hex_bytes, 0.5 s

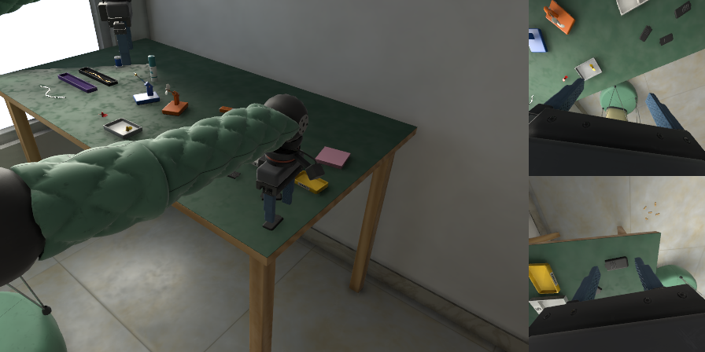R 41 545 671, -1 100 0, -53 0 -85, 62. L -331 326 997, 0 100 0, 22 0 -97, 110. Camera 1358, 1 57 82, 100 -2 0

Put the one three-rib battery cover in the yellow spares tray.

8037E390A8078088276F87FC8017FD800800800000
